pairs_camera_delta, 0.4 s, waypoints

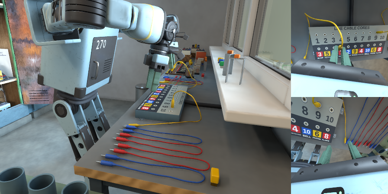R 22 -39 761, -20 96 21, 28 26 -93, 52. L 137 -159 1039, 13 98 15, -51 19 -84, 11. Base. Camera 347, 2 -95 -32

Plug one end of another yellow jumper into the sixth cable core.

R: position x=-33 y=+35 z=-18 rotation rx=-5.0 ry=-7.8 rz=+14.5 | L: position x=+6 y=+34 z=-79 rotation rx=-6.9 ry=+8.3 rz=-13.4 grip=-10 | base forward=+0 left=+0 turn_left=+0.0
